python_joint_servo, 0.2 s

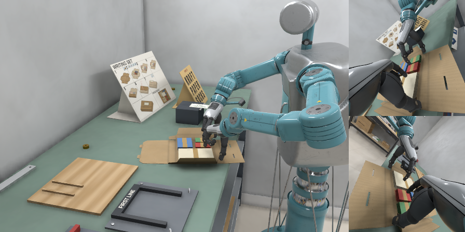R joints 73 17 -79 109 45 -56 28, 432 111 35, 9 19 -98, 42 89 21, 49, tips 15 3 124, 15 90 125, 6 44 74. L joints 76 86 -87 136 60 -29 18, 409 235 36, 15 -14 -98, -71 67 -21, 50, tips 15 -2 124, 15 -91 125, 6 -44 74. Torso joints 255. Base. Camera 336 1349 583, 18 -92 -35, -98 -19 -1
right.servo_j([1.273, 0.288, -1.377, 1.908, 0.787, -0.980, 0.486])
right.gripper.move(0.049)
right.move_thumb(0.015, 0.003, 0.124)
right.move_index(0.015, 0.090, 0.125)
right.move_middle(0.006, 0.044, 0.074)
left.servo_j([1.325, 1.499, -1.512, 2.379, 1.042, -0.513, 0.315])
left.gripper.move(0.050)
left.move_thumb(0.015, -0.002, 0.124)
left.move_index(0.015, -0.091, 0.125)
left.move_middle(0.006, -0.044, 0.074)
torso.move(0.255)
base.move(0.000, 0.000, 0.000)

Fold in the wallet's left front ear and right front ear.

right.servo_j([1.290, 0.262, -1.371, 1.862, 0.811, -0.971, 0.465])
right.move_thumb(0.015, 0.003, 0.125)
left.servo_j([1.339, 1.467, -1.496, 2.352, 1.073, -0.534, 0.304])
left.gripper.move(0.049)
left.move_thumb(0.015, -0.003, 0.124)
